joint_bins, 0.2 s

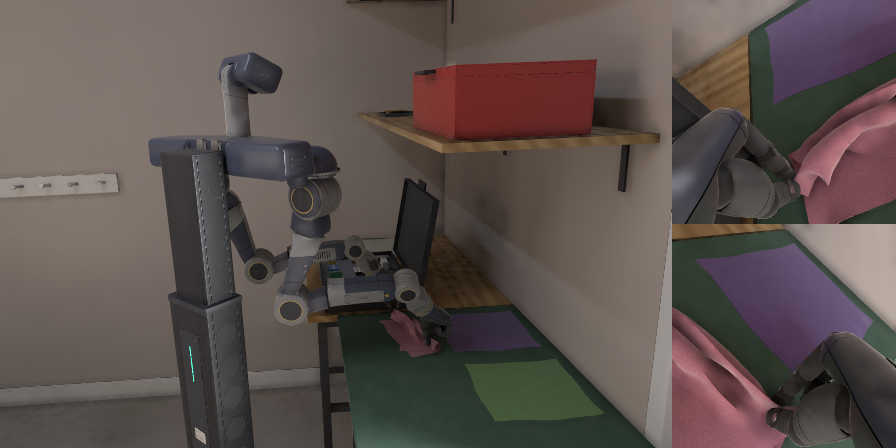R joints 82 -13 -33 104 18 -64 -29, 371 -364 27, 6 14 -99, 92 -40 0, 0, tips 15 36 125, 17 50 125, 6 44 68, -10 42 60, -21 40 54. L joints -37 28 -10 68 1 -58 15, 458 -170 44, -6 -8 -99, -83 56 1, 0, tips 15 -39 125, 17 -52 126, 6 -45 63, -10 -43 56, -22 -42 51. Torso joints 659. Base. Camera -807 -1072 721, 72 65 -25, 66 -75 -4

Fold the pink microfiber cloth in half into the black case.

128 128 128 128 128 128 128 0 128 128 128 128 128 128 128 128 128 128 128 128 128 128 128 128 134 128 128 129 122 128 0 128 128 128 128 128 128 128 128 128 128 128 128 128 128 128 128 128 128 128
